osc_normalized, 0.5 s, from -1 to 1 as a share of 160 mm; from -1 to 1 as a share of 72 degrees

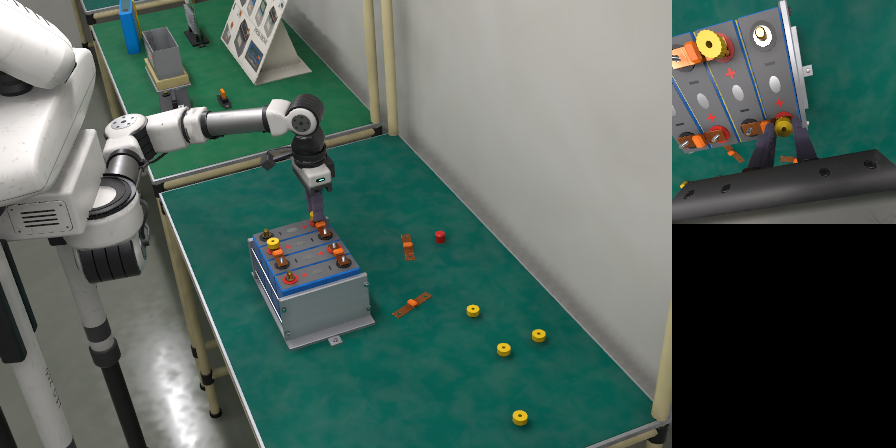R 575 310 156, -1 0 -100, -32 95 0, 23. Base. Camera 643 -1204 1160, -2 82 -57, 100 -4 -8

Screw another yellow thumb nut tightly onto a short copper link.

[-0.002, 0.001, -0.001, -0.002, -0.002, -0.175, 0.30, 0.000, 0.000, 0.000]
